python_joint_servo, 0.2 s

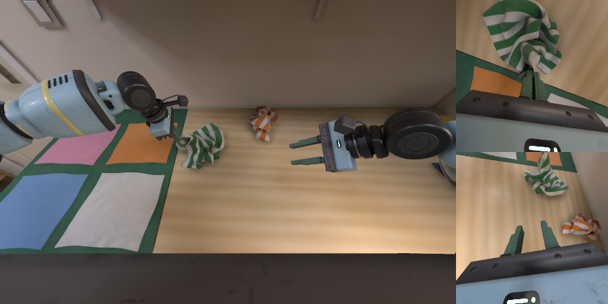R joints 120 73 -98 130 96 -40 -47, 446 -187 973, 32 65 -69, 91 1 42, 36. L joints 113 42 -90 97 84 -72 -28, 573 180 909, 20 -19 -96, -98 -13 -18, 3. Torso joints 406. Base. Head 0 52. Camera 189 0 1304, 62 0 -78, 0 -100 0
right.servo_j([2.103, 1.279, -1.716, 2.273, 1.668, -0.700, -0.817])
right.gripper.move(0.036)
left.servo_j([1.978, 0.735, -1.573, 1.690, 1.468, -1.259, -0.496])
left.gripper.move(0.003)
torso.move(0.406)
base.move(0.000, 0.000, 0.000)
head.move(0.000, 0.899)

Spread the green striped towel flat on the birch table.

right.servo_j([2.103, 1.279, -1.716, 2.273, 1.667, -0.700, -0.816])
left.servo_j([1.989, 0.765, -1.539, 1.760, 1.476, -1.244, -0.491])
left.gripper.move(0.000)
